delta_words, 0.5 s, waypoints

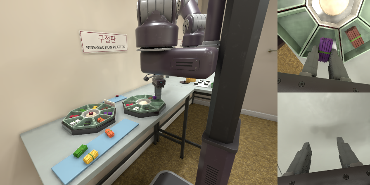R 244 218 1035, 0 100 1, -54 1 -84, 55. L 118 307 789, -1 100 0, -21 0 98, 25. Base. Camera 372, -1 33 94, 100 4 0

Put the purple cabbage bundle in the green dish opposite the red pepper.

R right 0 tipaway 0 L left 1 down 6 away 1 tipaway 0 close 1 B500500500
